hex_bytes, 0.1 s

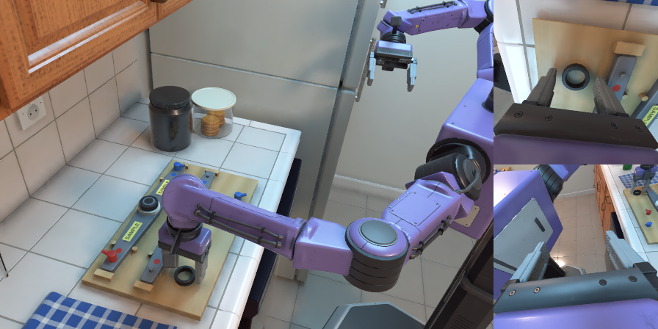R 416 431 977, -17 44 -88, -98 1 19, 94. L -79 699 543, -2 100 -1, -94 -1 34, 62. Camera 742, 5 60 80, 100 -8 0

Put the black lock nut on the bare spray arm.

8008008008008008000008047FE80B800800800576
